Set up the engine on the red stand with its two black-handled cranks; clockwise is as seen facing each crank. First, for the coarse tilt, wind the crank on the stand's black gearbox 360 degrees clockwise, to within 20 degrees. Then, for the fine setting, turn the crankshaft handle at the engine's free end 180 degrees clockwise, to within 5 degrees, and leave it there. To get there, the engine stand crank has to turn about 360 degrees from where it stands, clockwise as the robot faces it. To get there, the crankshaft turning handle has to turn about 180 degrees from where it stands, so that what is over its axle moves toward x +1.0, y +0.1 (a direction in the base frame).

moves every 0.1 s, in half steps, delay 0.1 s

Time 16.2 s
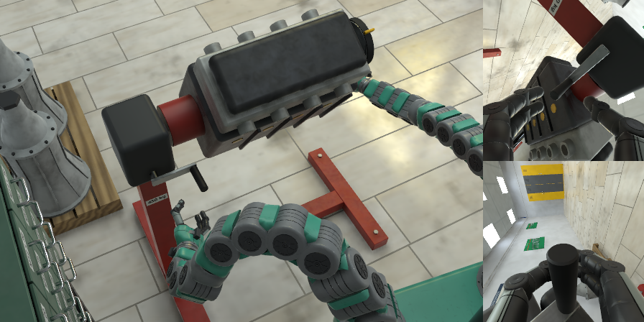C553 R585881644432513572506599487003t500492646i512512647m488512647e658843544 L459848465498526597432429517055t500537645i512465646m488465646e490774400

R503500495502500500500i500495500m500495500
R510500486i500495500m500495500
R515504478498500500500t500504498i500498499m500498499
R514510472494498497500t500514493i500493496m500493496
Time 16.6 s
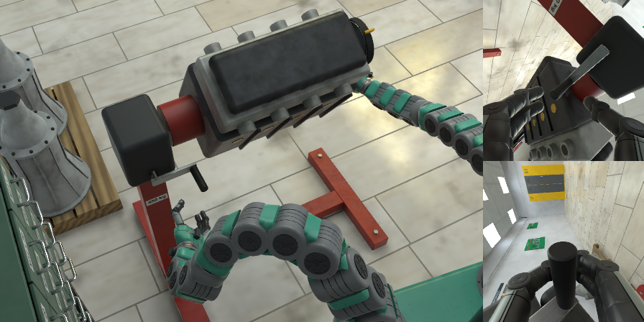C553 R586880643432513573506599488000t500492647i512506647m488506647e659842543 L459848465498526597432429517055t500537645i512465646m488465646e490774400

R517518463489498495500t500524487i500487493m500487493
R522522451487498494500t500532481i500484491m500480489
R526516442485500492500i500487493 L500500500
R530512439485500492500
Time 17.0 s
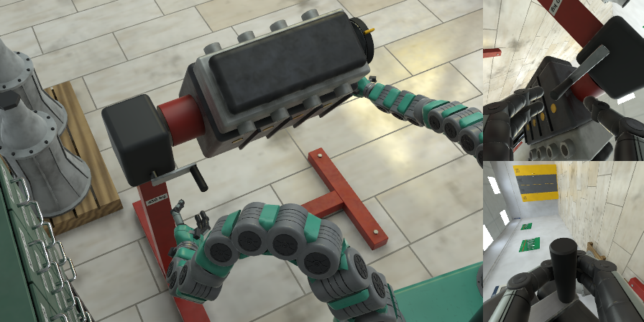C553 R590883635433522571510597479000t500495646i512500643m488506646e660831540 L459848465498526597432429518055t500537645i512465646m488465646e490774400

R532504439485498492500
R532498439485498492500t500525484
R532488439485500492500
R530482441485500492500
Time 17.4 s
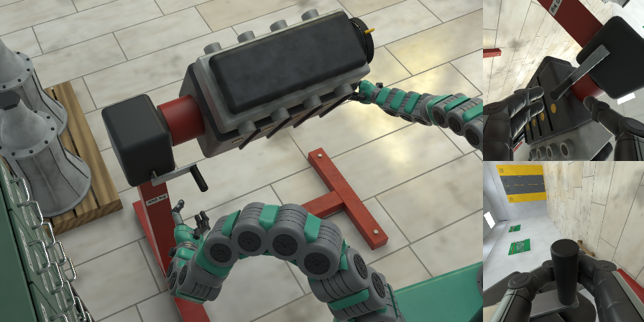C553 R594884626434531568515594471000t500496645i512500643m488506645e659821536 L459848465498526597432429518055t500537645i512465646m488465646e489774400

R531474443485500492500
R529468448483500494500
R527462450483500494500
R526454452485498494500
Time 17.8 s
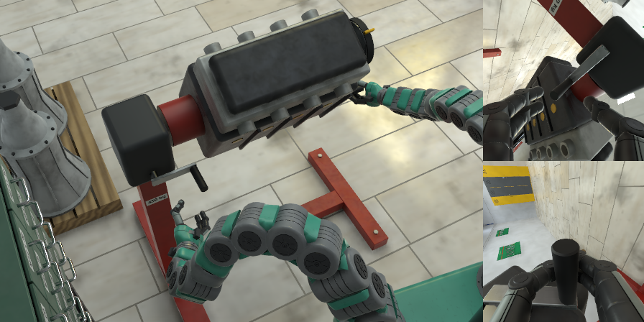C553 R599880617436542564519590460000t500496645i512501643m488507646e656807530 L459848465498526597432429518055t500537645i512465646m488465646e489774400

R524448456485498494500
R521444461485500492500
R518436467485500492500
R514432472485500494500
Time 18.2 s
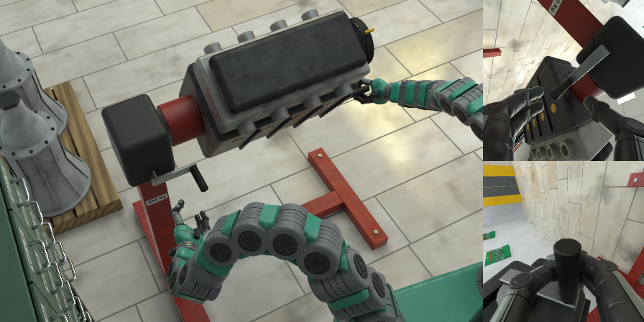C553 R603872609439554558525583450000t500498645i512503644m488509647e654790523 L459848465498526597432429518055t500537645i512465646m488465646e490774400

R511428478485500494500
R510424485485500494500 L500500500
R507424491485500494500
R505412495485500494500
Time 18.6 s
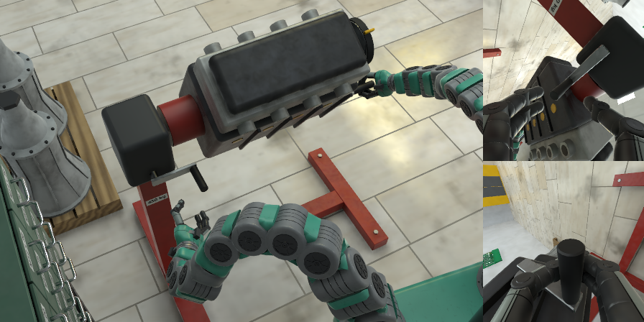C553 R604861606442563552529576441000t500501644i512506644m488511647e655779521 L459848465498526597432429518055t500537645i512465646m488465646e489774400

R502410502485500494500
R499418508485500492500 L502500500
R494428515485500492500
R491432521485500494500 L500500500
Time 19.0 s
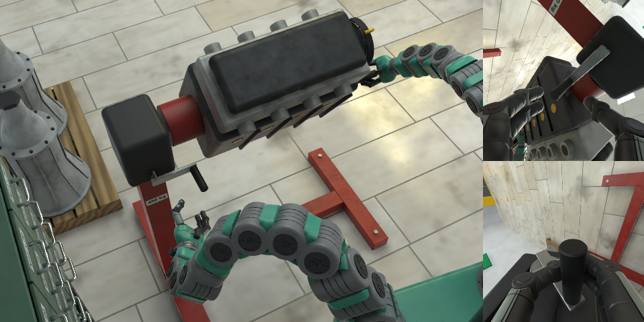C553 R603848608446571545533567434000t500503642i512507645m488512647e656772521 L459848465498526597432429517055t500537645i512465646m488465646e490774400

R489436526485500494500
R486440530485500494500
R483460537489500495500t500516488
R481468537494500497500
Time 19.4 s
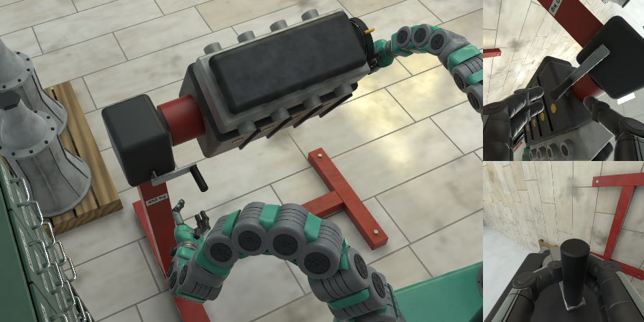C553 R601841612449577538536559428000t500504642i512507645m488512647e659773526 L459848465498526597432429517055t500537645i512465646m488465646e490774400

R483470537t500514490
R484472534
R488480528
R489480524t500512492
